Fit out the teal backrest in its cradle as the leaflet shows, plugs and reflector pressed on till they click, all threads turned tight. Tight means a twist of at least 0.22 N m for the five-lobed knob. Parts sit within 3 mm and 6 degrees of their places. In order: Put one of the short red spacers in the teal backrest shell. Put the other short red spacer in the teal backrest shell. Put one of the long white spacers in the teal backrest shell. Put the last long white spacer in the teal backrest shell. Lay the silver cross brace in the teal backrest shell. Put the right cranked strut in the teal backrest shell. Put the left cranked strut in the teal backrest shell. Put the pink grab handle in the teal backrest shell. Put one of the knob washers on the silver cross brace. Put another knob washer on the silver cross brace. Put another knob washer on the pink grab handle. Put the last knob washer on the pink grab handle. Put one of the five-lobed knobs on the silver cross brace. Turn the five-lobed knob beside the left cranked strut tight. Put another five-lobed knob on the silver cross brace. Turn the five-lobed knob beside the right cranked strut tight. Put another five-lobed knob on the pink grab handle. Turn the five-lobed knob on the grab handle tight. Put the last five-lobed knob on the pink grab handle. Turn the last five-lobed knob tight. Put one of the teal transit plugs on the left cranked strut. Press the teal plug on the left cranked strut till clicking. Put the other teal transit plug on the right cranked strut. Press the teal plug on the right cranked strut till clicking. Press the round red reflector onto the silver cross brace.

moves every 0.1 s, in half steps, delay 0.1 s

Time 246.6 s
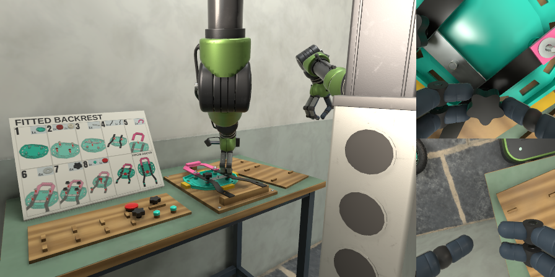C511 R609531505500600500410500456023t500480629i512520631m488520631e600500414 L519578483500600500521500598026t500523628i512480630m488480630e509500383

L501498496498548501500
L501498496498580501500
L501498496500606500500t500492497i500506498m500506498
L501500498500624500500
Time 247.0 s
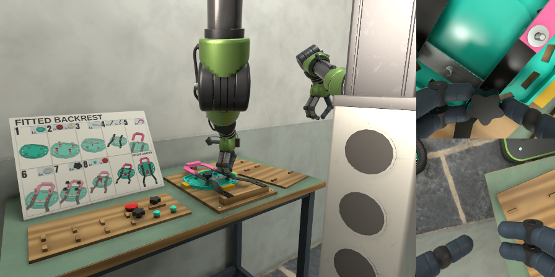C511 R609531505500600500410500456023t500480629i512520631m488520631e600500414 L519578483499600499554501584026t500523629i512480630m488480630e508500385

L501500498501638498500
L501498498501646498500
L501498498501648498500
L501498496499650498500i500507497m500507497
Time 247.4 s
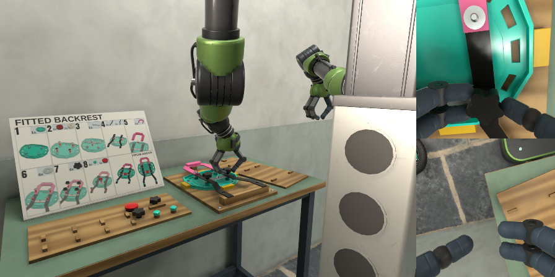C511 R609531505500600500410500456023t500480629i512520631m488520631e600500414 L519578483499600500598501518025t500523628i512480630m488480630e506497397

L501498496498650499500
L501498496498650499500t500491496m500508497
L501498496498650499500
L501498496498648499500
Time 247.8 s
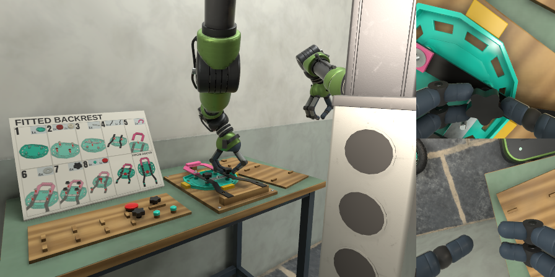C511 R609531505500600500410500456023t500480629i512520631m488520631e600500414 L519578483500600501577501437025t500523628i512480630m488480630e507489414

L500498494498648501500
L498498494498648501500
L499498496498650501500
L499498496498650501500
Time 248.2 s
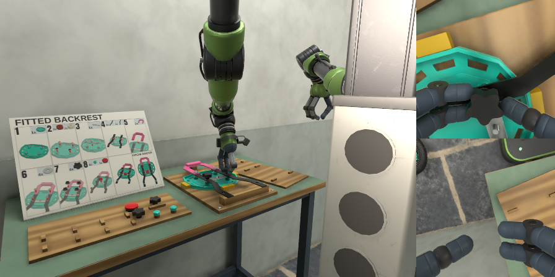C511 R609531505500600500410500456023t500480629i512520631m488520631e600500414 L519578483500600500503500400025t500522628i512480630m488480630e513482424

L499498496500650500500
L499498496500650500500
L499498496501650502500
L499498498501652502500
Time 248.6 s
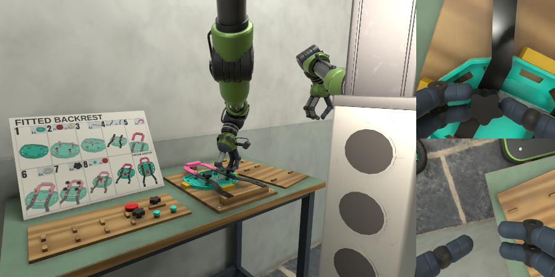C511 R609531505500600500410500456023t500480629i512520631m488520631e600500414 L519578483501600499426500433025t500522628i512480630m488480630e517486418

L499498498502652501500
L499498498502652501500
L499500498502650501500
L499500498502650499500
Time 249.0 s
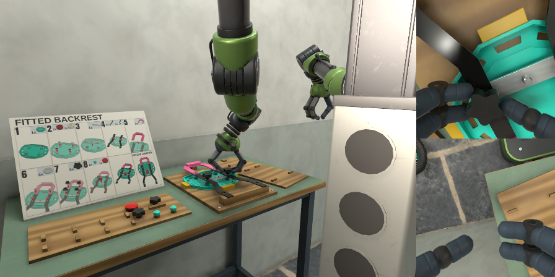C511 R609531505500600500410500456023t500480629i512520631m488520631e600500414 L519578483500600498401501514025t500523628i512480630m488480630e517494402

L499500498502650499500
L499498498504648499500
L499498498506640498500
L499498498506628498500
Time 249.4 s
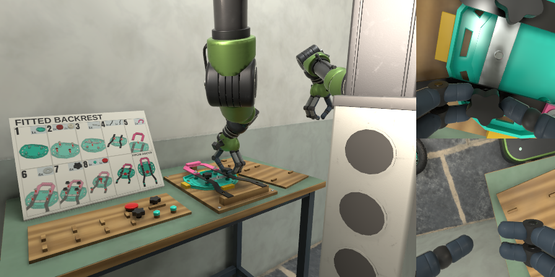C511 R609531505500600500410500456023t500480629i512520631m488520631e600500414 L519578483500600497445502583025t500523628i512480630m488480630e512499388

L501498498505616496500m500507497
L500498500506588498500t500496499i500503499m500503499
Lt500501500i500499500m500500501
L499498498504516499500t500502500i500498500m500498500
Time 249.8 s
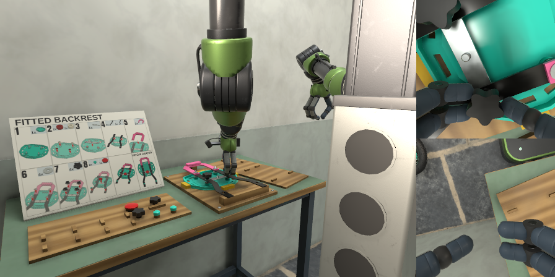C511 R609531505500600500410500456023t500480629i512520631m488520631e600500414 L519578483499600499497501600027t500524629i512480630m488480631e510500383

L499498498501496498500t500503500i500497500m500497500
L499500498501470498500t500503500i500497500m500496500
L499500498502440499500m500497500
L502498499502412499500t500501500i500497500m500497500
